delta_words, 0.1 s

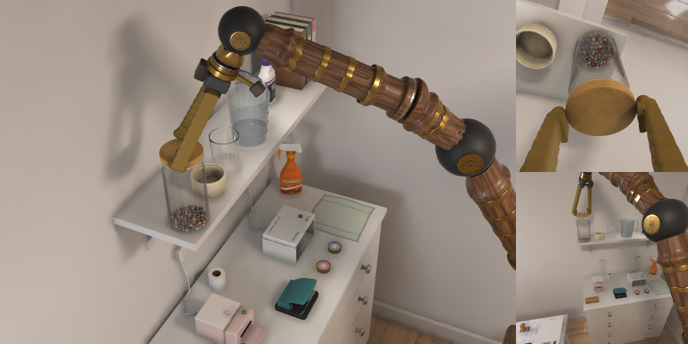R -199 867 1221, -47 88 0, -1 0 -100, 97. Camera 2398, -2 61 79, 100 3 0

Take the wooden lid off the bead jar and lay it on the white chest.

R up 1 close 12
